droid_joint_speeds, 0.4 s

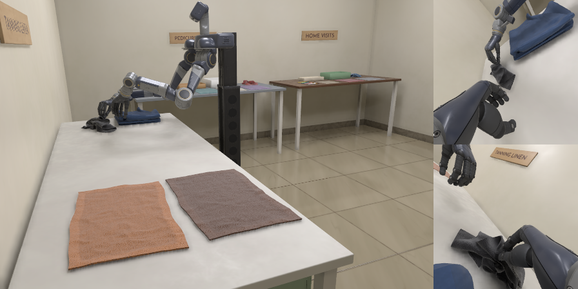R joints 10 41 -11 47 73 -50 -77, 695 -89 876, 38 40 -84, 57 61 55, 0, tips 17 42 126, 22 55 127, 8 57 128, -13 47 121, -27 49 109. L joints 39 52 -54 76 65 -77 -50, 578 179 923, 13 6 -99, -42 91 0, 42, tips 15 -18 124, 21 -75 125, 4 -75 125, -12 -76 122, -28 -78 109. Torso joints 600. Base. Camera 560 2162 1301, -25 -93 -28, -96 27 -3

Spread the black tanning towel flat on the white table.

[0.00, 0.00, -0.01, 0.04, -0.03, -0.01, 0.05, 1.00, 0.000, 0.000, 0.000, 0.000, 0.000, 0.000, 0.000, 0.000, 0.000, 0.000, 0.000, 0.000, 0.000, 0.000, 0.000, 0.00, 0.00, 0.00, 0.00, 0.00, 0.00, 0.00, 0.57, 0.000, 0.000, 0.000, 0.000, 0.000, 0.000, 0.000, 0.000, 0.000, 0.000, 0.000, 0.000, 0.000, 0.000, 0.000, 0.000, 0.000, 0.000, 0.000]
